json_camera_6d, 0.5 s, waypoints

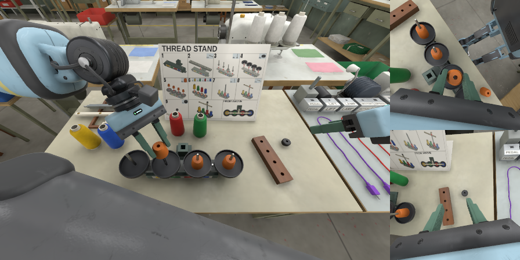R 343 -8 339, -14 13 98, 96 -21 16, 52. L -92 44 332, 35 80 48, -71 56 -42, 34. Base. Head 17 53. Camera 1220, 0 -60 -80
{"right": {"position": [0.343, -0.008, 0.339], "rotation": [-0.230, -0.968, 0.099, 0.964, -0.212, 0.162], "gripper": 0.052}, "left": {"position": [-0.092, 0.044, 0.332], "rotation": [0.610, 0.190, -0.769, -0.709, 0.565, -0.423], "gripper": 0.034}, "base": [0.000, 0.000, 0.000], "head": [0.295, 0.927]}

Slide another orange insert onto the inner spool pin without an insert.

{"right": {"position": [0.343, -0.007, 0.339], "rotation": [-0.229, -0.968, 0.101, 0.964, -0.211, 0.163], "gripper": 0.052}, "left": {"position": [-0.093, 0.058, 0.350], "rotation": [0.616, 0.191, -0.764, -0.707, 0.562, -0.429], "gripper": 0.020}, "base": [0.000, 0.000, 0.000], "head": [0.295, 0.927]}
